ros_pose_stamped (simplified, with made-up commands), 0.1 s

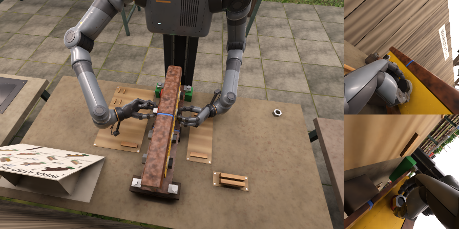R 433 -63 110, 1 100 1, -96 1 -26, 35, tips 16 20 124, 26 71 125, 6 72 125, -13 41 57. L 431 64 116, 0 -100 0, -98 1 -20, 35, tips 16 -20 123, 26 -71 124, 6 -70 125, -14 -43 57. Base. Camera 840 87 795, -51 -8 -86, -15 99 0
right_pose: {position: {x: 0.4333, y: -0.0634, z: 0.1101}, orientation: {x: -0.559, y: 0.430, z: 0.429, w: 0.565}}
right_gripper: {position: 0.0351}
right_thumb: {thumb_x: 0.0158, thumb_y: 0.0201, thumb_z: 0.1237}
right_index: {index_x: 0.0258, index_y: 0.0715, index_z: 0.1246}
right_middle: {middle_x: 0.0056, middle_y: 0.0720, middle_z: 0.1245}
right_ring: {ring_x: -0.0134, ring_y: 0.0415, ring_z: 0.0569}
left_pose: {position: {x: 0.4312, y: 0.0641, z: 0.1161}, orientation: {x: 0.447, y: -0.549, z: 0.545, w: 0.449}}
left_gripper: {position: 0.0345}
left_thumb: {thumb_x: 0.0164, thumb_y: -0.0196, thumb_z: 0.1234}
left_index: {index_x: 0.0257, index_y: -0.0709, index_z: 0.1240}
left_middle: {middle_x: 0.0056, middle_y: -0.0704, middle_z: 0.1246}
left_ring: {ring_x: -0.0136, ring_y: -0.0430, ring_z: 0.0566}
base: {forward: 0.0000, left: 0.0000, turn_left: 0.000}

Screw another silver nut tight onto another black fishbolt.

right_pose: {position: {x: 0.4328, y: -0.0663, z: 0.1103}, orientation: {x: -0.621, y: 0.333, z: 0.333, w: 0.627}}
right_gripper: {position: 0.0459}
right_thumb: {thumb_x: 0.0168, thumb_y: 0.0142, thumb_z: 0.1237}
right_index: {index_x: 0.0268, index_y: 0.0779, index_z: 0.1246}
right_middle: {middle_x: 0.0056, middle_y: 0.0780, middle_z: 0.1245}
right_ring: {ring_x: -0.0134, ring_y: 0.0410, ring_z: 0.0604}
left_pose: {position: {x: 0.4312, y: 0.0669, z: 0.1162}, orientation: {x: 0.511, y: -0.492, z: 0.485, w: 0.511}}
left_gripper: {position: 0.0454}
left_thumb: {thumb_x: 0.0165, thumb_y: -0.0149, thumb_z: 0.1234}
left_index: {index_x: 0.0267, index_y: -0.0789, index_z: 0.1245}
left_middle: {middle_x: 0.0056, middle_y: -0.0785, middle_z: 0.1246}
left_ring: {ring_x: -0.0136, ring_y: -0.0419, ring_z: 0.0601}
